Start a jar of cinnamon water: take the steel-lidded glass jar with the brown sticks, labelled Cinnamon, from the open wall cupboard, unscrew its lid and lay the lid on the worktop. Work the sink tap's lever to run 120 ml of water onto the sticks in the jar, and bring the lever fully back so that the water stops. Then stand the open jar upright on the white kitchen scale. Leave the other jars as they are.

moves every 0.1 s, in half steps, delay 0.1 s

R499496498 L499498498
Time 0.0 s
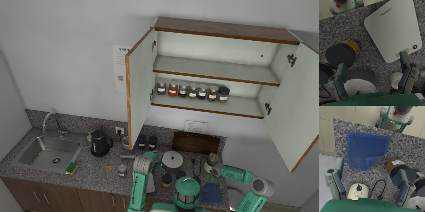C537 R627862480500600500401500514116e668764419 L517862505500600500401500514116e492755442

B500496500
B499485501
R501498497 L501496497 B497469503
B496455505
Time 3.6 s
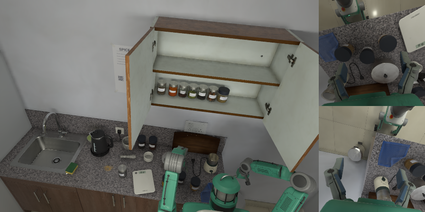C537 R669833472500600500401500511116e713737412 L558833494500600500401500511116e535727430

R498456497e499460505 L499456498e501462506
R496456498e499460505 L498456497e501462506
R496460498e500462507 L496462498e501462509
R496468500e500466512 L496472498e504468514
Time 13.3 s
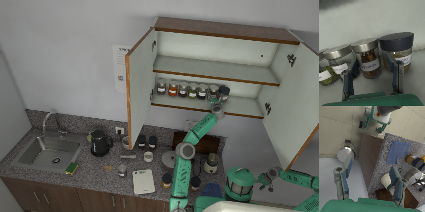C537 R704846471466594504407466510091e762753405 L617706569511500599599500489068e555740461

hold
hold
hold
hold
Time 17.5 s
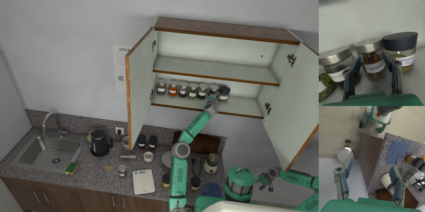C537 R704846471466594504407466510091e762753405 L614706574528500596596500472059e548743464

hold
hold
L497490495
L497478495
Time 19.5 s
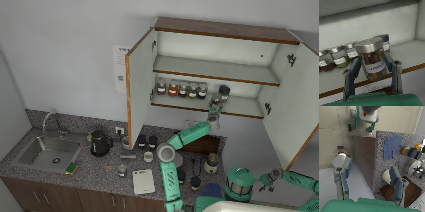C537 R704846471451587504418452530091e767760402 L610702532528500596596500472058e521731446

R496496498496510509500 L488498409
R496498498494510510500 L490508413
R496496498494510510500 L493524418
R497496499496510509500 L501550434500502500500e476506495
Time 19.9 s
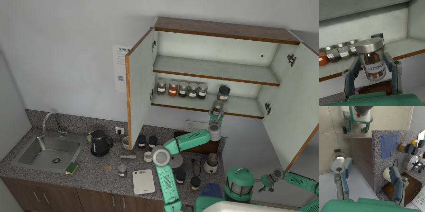C537 R704845471444583504424447538091e769764400 L608705513528500596596500472058e514729439

R497496499496510509500 L507576454500504500500
R497498499494510510500 L512594477500506500500
R497498499494510510500 L513600487
R496496498496510509500 L515600491498504501500
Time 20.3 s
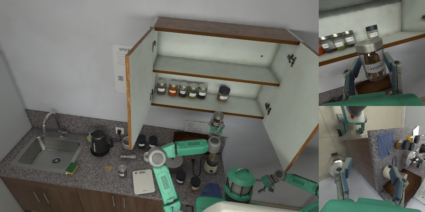C537 R704845471438578506432443546091e771767399 L611726507531499595595500469058e510732442

R498496497495510508500 L516596488500506500500
L516596488
L517598490499504498500
L522596489497506499500
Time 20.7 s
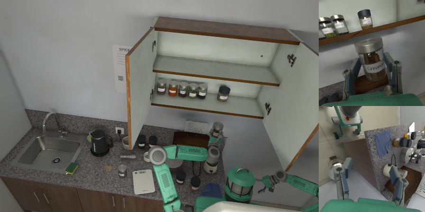C537 R704845471436577507435442550091e772768398 L615745505534499594594500466058e512736448

L526596489500506500500
L528594488501506502500
L531594489500506500500
L533592490500508500500
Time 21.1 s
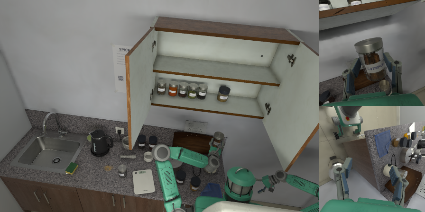C537 R704845471436577507435442550091e772768398 L621766503538500592592500462058e519742458

L535592489500508500500
L536590490500508500500
L538590489500508500500
L540590488500508500500
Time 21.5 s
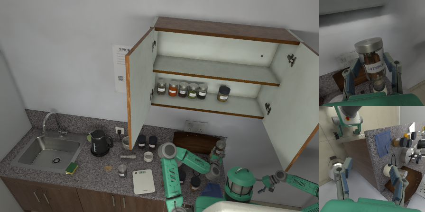C537 R704845471436577507435442550091e772768398 L630786502544500590590500456058e530751468

L540590488500508500500
L539590491500508500500e564552534
R496496498 L539590491500508500500
L540590488500508500500
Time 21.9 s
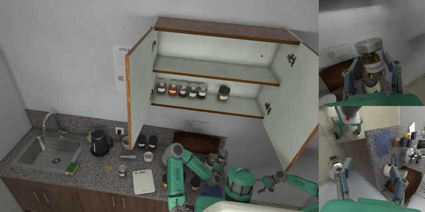C537 R704845471436577507435442550091e772768398 L639806500549500587587500451058e544762476

L540590488500508500500
L538590489500506500500
L538590489500506500500e560566515
L538590489500508500500e559566509
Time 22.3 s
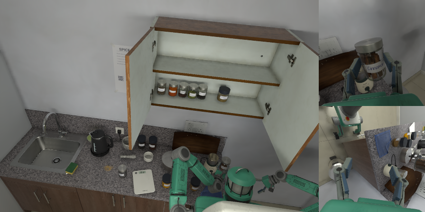C537 R704845471436577507435442550091e772768398 L649829498554500584584500446058e557777480

L536582490500508500500e548564506
L521552492e530542503
hold
hold
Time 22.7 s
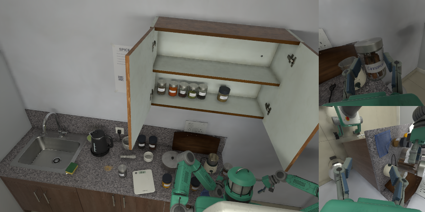C537 R704845471436577507435442550091e772768398 L654839497556500583583500444058e563786481

hold
hold
hold
L498496501
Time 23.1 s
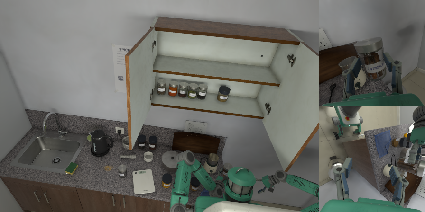C537 R704845471436577507435442550091e772768398 L653839497556500583583500444058e563785481

R498496497 L498496501
hold
L499496498
hold
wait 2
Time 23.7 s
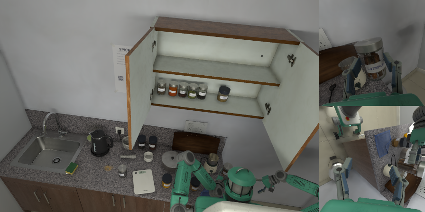C537 R704845471436577507435442550091e772768398 L654838498556500583583500444058e563785481

B500504500
B500510500
B500516500
R489494497500500500500 B499521500
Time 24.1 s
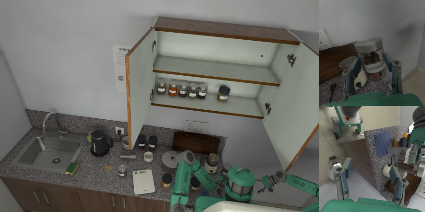C537 R701846471436577507436442550091e768767398 L651839498556500583583500444058e559785482

B499527500
B499532500
R495496499 B499536500
B499540501
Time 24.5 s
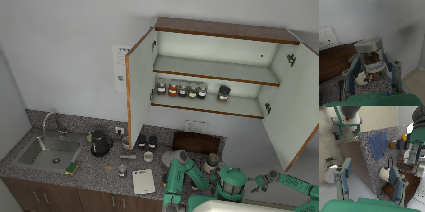C537 R687845472436577507436442550091e755767400 L637838499556500583583500444058e546785483

B499545501
B499549500
B499553500
B498557501
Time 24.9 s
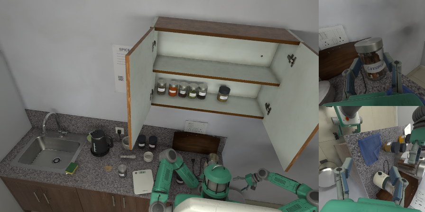C537 R667845474436576507436442550091e734767402 L616838501556500583583500444058e525785485

B498561501
B498564500
B499567500
B498569501
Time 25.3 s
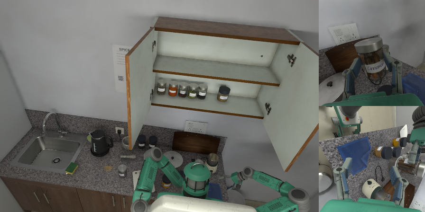C537 R639845476436576506436442550091e707768404 L589838503556500583583500444058e498785487

B498571501
B498573501
B499574501
B498575501
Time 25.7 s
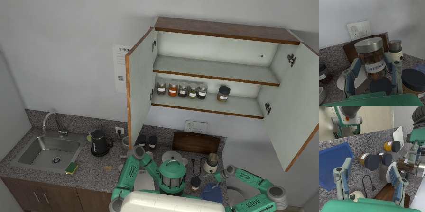C537 R608845479436577506435442549091e677768407 L558838506556500583583500444058e467785489

B498576500
B498576500
B498576501
B498575501
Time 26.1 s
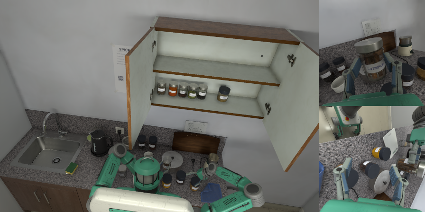C537 R575845482436577506435442549091e644768410 L525838508555500583583500445058e435785491

B498574501
B498573501
B498572501
B498569500
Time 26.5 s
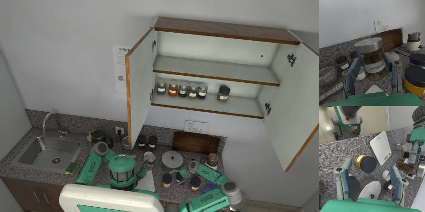C537 R540845485436577506435442549091e613768412 L490838511555500583583500445058e403785494

B498567500
B499564501
B499561501
B499557500
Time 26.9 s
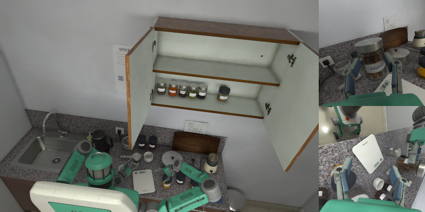C537 R516845487436577506435442549091e585768415 L466838513555500583583500445058e376785496

B498554500
B498550501
B499546501
B499541500
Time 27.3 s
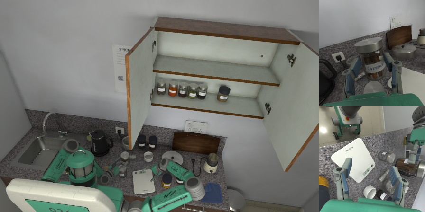C537 R494845489436577506435442549091e564768416 L444838515555500584584500445058e354785497

B499537500
B499532501
B500526501
B500521500
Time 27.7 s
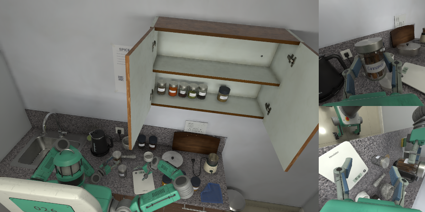C537 R480845490436577506435442549091e550769417 L429838516555500584584500445058e340785498

B499516500
B499511500
B500506500
B501505501
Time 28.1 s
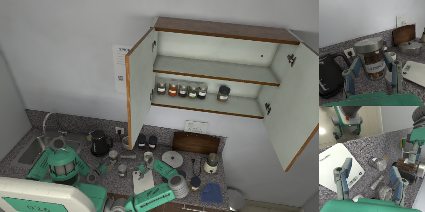C537 R475845490436577506435442549091e545768418 L424838516555500584584500445058e335785499

B503510505
B506521510
B508533515
B510543520
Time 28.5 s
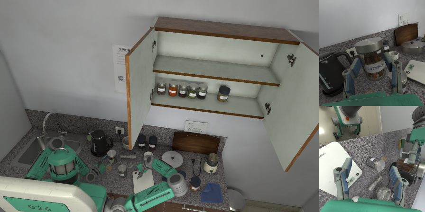C537 R468846495435576504434441547091e536768425 L417839520552501585585501448058e324785500

B512551524
B514557528
B515561530
B515564532
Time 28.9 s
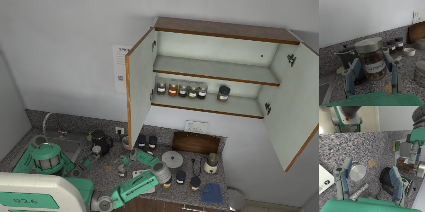C537 R433845509436577499430442542091e509767445 L380838529546500589589500454058e291785502

B516565532
B515564532
B515562531
B514559529
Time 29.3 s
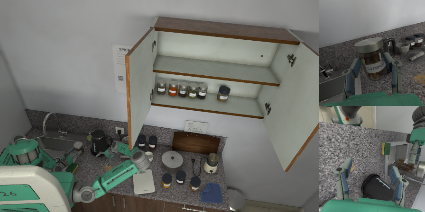C537 R396845521436577493426442535091e478768464 L341839536537500593593500463058e256785501

B513553526
B511545523
B509536518
B506526513
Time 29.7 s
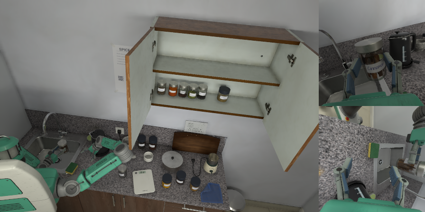C537 R365845528437577488424442529091e455769476 L309838539530500595595500470058e231785498

B504516508
hold
hold
hold
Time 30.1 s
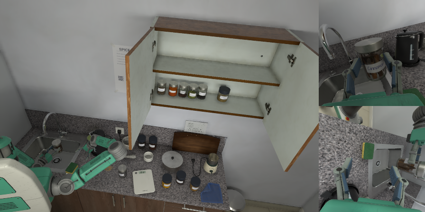C537 R362845529437577488424442529091e450769478 L306838540529500596596500471058e226785498

hold
hold
hold
hold
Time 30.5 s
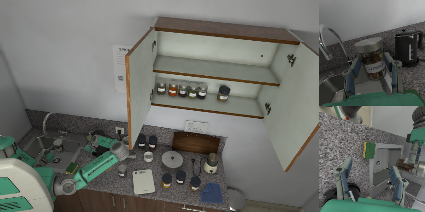C537 R363846529437576488424442529091e450768479 L308839540529500596596500471058e226785498

hold
hold
hold
R482480508499508487500
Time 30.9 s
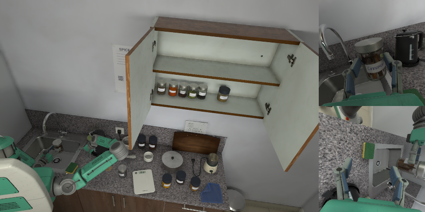C537 R362845529437577488424443529091e449768479 L307838540529500596596500471058e225785498

R463460520499514475500
R449450523499518468500
R449452523501518467500
R453452523502518468500
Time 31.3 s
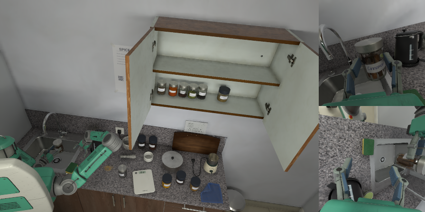C537 R354837534453588494417459539091e431747485 L307838540529500596596500471058e225785498

R456452524501518469500
R456454524499518470500
R456454524501518469500
R456454524501518469500e392456506
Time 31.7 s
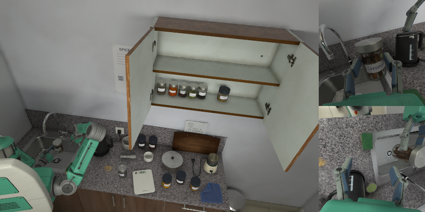C537 R345828540474597498416478550091e407732485 L307838540529500596596500471058e225785498

R455454522499518468500e390468507
R453462519499518468500
R446468515499518470500
R427474511499520482500
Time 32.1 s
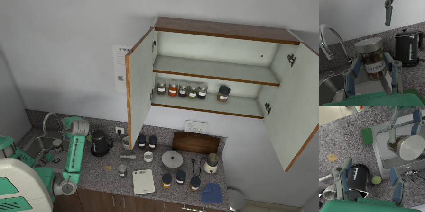C537 R334820544497600500421498561091e383725485 L307839540529500596596500471058e226785498

R408480510500522493500
R401490505502522499500
R402502500501520502500e424520517
R426520497501516502500e442524520
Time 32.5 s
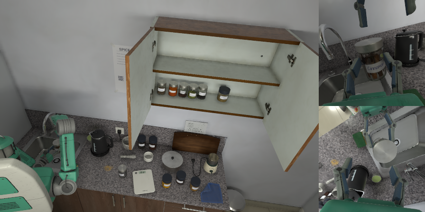C537 R314818546500600500431500573091e364727487 L307838540529500596596500471058e226785498

R457536498500512500500e459524522
R482544497500508500500
R496540498501506502500
R503524498
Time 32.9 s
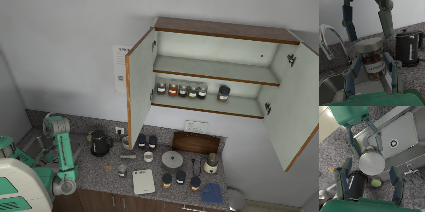C537 R308827546500600499437501577091e357731490 L307838540529500596596500471058e226785498

hold
hold
R499496498500500500460
hold
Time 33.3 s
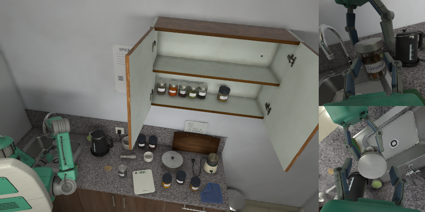C537 R309828546500600500437500578091e358731490 L307838540529500596596500471058e226785498

hold
hold
hold
hold
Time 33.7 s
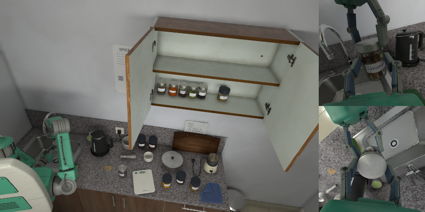C537 R308828546500600499437500578067e357731491 L307838540529500596596500471058e226785498

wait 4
R498496497
hold
hold
L499498498500500500522
hold
hold
L501496497
hold
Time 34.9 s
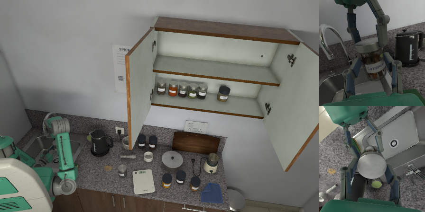C537 R308828546500600499437500578067e357731490 L307839540529500596596500471069e226785498

hold
R501496497502516499500 L501498502
R501496497502546499500 L503498512
R498496497500568500500 L504498519
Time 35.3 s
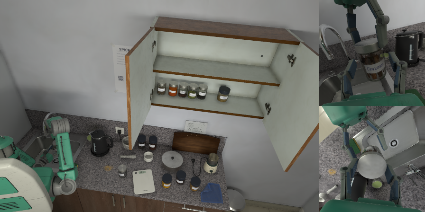C537 R309828546500600500450500586067e355730489 L307839541529500596596500471080e226786498

R498496497500576500500e467500484 L507496519
R498496497500576500500 L507496519
R501496497500574500500 L508496521
R501494497502558499500 L505496516
